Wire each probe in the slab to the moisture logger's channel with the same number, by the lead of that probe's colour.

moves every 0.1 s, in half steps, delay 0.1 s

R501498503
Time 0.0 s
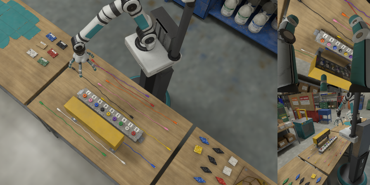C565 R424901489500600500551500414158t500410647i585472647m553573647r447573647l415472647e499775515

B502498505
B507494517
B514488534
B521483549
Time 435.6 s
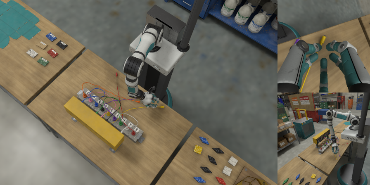C565 R557973450570572501477523405028t500478647i521493647m513518646r487518647l479493647e508824442

R510528503
R502516504
R502508501
hold
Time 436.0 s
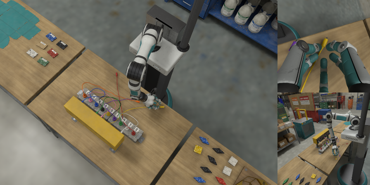C565 R559978450570572501479522405028t500478647i521493647m513518646r487518647l479493647e512832439

hold
hold
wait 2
R498498503
R496500502
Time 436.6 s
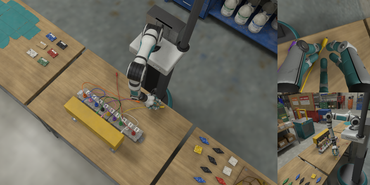C565 R560978450570572501478522405028t500478647i521493647m513518646r487518647l479493647e512832438

hold
hold
hold
R513504501500498500500
R528512500500496500500
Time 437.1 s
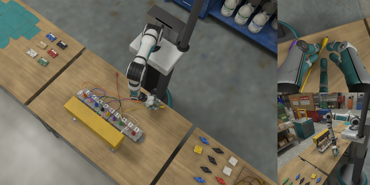C565 R559979450570572501478522405028t500478647i521493647m513518646r487518647l479493647e512833439

R535516500500496500500
R532518500499496502500
R522518501
R514520504
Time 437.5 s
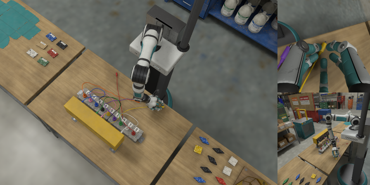C565 R566982449569572503481522404028t500478647i521493647m513518646r487518647l479493647e519836436

R507518504
R501514503
R499506502
R499502502t500502500i497501499m500499500r500499500l501501500
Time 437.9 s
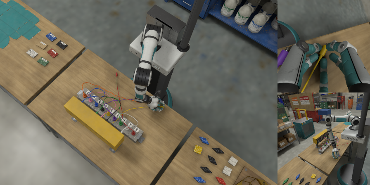C565 R568986449569572503481522404027t500478647i521493647m513518646r488518646l480493646e521840435

R499502502t500505500i494502500m498496501r502497501l504502501
R496504502t500505500
R496504502t500505500i495501500m497496500r501497501l504502501
R496504502t500502499i497501498m498498498r500498499l501502499
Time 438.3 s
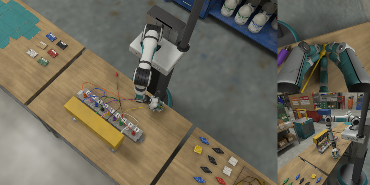C565 R567987449569572503481522404020t500482647i517495647m512515647r491515646l484494647e521841435

Rt500505498i493502496m495494496r502495497l505503497
Rt500507496i490503494m493491494r504491495l509504494
R501502503l508504495
Ri494502497
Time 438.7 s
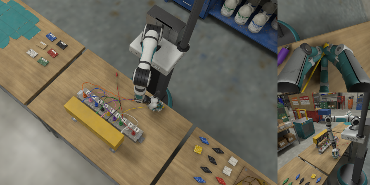C565 R567987449569572503481522404010t500487645i511497644m507510644r494512645l488495645e520841435

hold
R499498502
R499490502i495502497
R499480502t500501499i498501499m499498499r501496498l504503498
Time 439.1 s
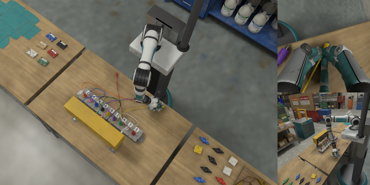C565 R567988449569572503481522404008t500488644i509497644m507509644r494511644l489494644e520842435

R500472504t500503499i495502498m497496498r502494497l506504497
R500470504t500504498i495502497m497496497l506504496
R499468502m496495497r503493496l507504496
R499468502i494502497
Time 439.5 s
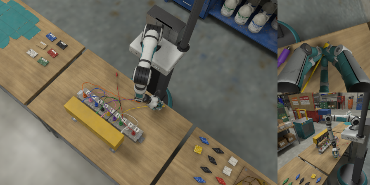C565 R567983449569572503481522404008t500488645i509497644m507509644r494511645l489494645e521837435

R501472503t500504498l507504496
R501478503
R501488503
hold
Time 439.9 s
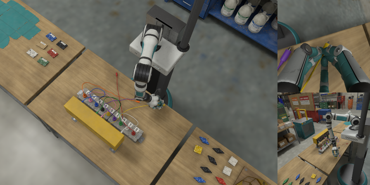C565 R567977449569572503481522404008t500488645i509497644m506509644r494511645l489494645e521831436

hold
hold
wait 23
R496462502
R485428503500504500500
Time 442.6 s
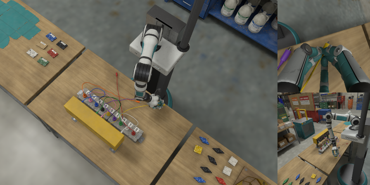C565 R567976449569572503481522404008t500488645i509497644m506509644r494511645l489494645e521831437

R450416503500520500500
R412422504500538500500
R386436505499550497500
R380452504501556498500
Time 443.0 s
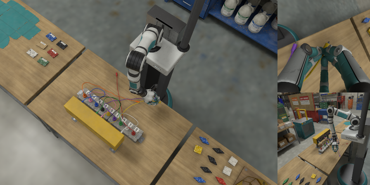C565 R554960449568572489463521410008t500488645i509497644m506509644r494511645l489494645e510815446

R382462503500560500500
R385466502500562500500
R389470504500562500500
R391472503502562501500
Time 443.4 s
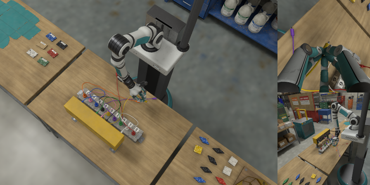C565 R528952449558572461428522434008t500488645i509497644m506509644r494511645l489494645e488806465

R394474503502562501500
R395474501499562502500
R398476500499562502500
R398476500500564500500
